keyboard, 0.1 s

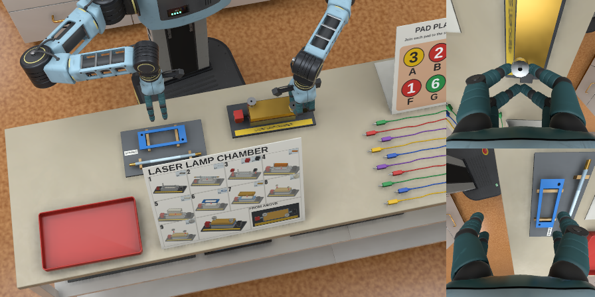R -217 1690 872, 0 100 -1, 16 -1 -99, 112, tips 19 -66 131, 19 66 131, -19 66 131, -19 -66 131. L 207 1733 868, 1 100 0, -24 0 97, 21, tips 18 18 131, 19 -20 131, -19 -6 126, -19 6 126. Base. Camera 2625, -1 92 39, 100 1 0

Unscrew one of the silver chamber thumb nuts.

L> a3 w3 q12 x15
